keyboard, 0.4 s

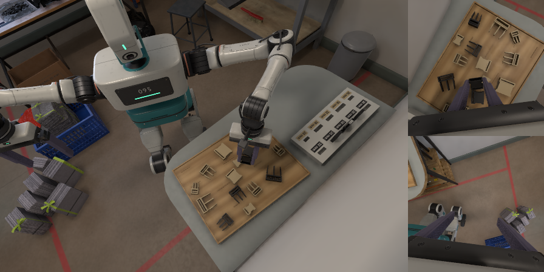R -589 601 289, 0 100 0, -97 0 -23, 128. L 77 752 318, -5 98 -17, -96 0 28, 39. Base. Camera 833, -9 87 49, 99 11 0

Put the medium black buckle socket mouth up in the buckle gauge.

L> d69 r3 w14 k11 q12 j2 x39
